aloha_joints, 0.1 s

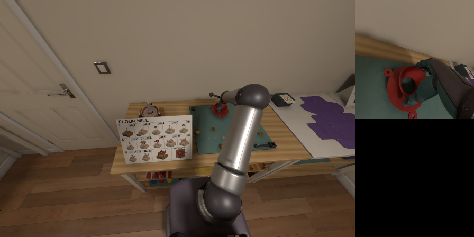R joints 27 55 10 73 -46 16 46, 698 -258 78, 5 -3 -100, 86 -51 5, 94, tips 15 -6 125, 21 104 124, 4 101 125, -13 98 122, -28 98 106. Torso joints 727. Base. Camera 21 146 759, 65 -5 -76, -8 -100 0
[0.478, 0.959, 0.167, 1.282, -0.803, 0.281, 0.807, 0.98, 0.015, -0.006, 0.125, 0.021, 0.104, 0.124, 0.004, 0.101, 0.125, -0.013, 0.098, 0.122, -0.028, 0.098, 0.106, 0.727, 0.000, 0.000, 0.000]

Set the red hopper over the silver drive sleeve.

[0.459, 0.898, 0.185, 1.341, -0.802, 0.285, 0.797, 0.83, 0.015, 0.038, 0.125, 0.020, 0.079, 0.129, 0.004, 0.084, 0.125, -0.012, 0.092, 0.123, -0.028, 0.099, 0.105, 0.727, 0.000, 0.000, 0.000]
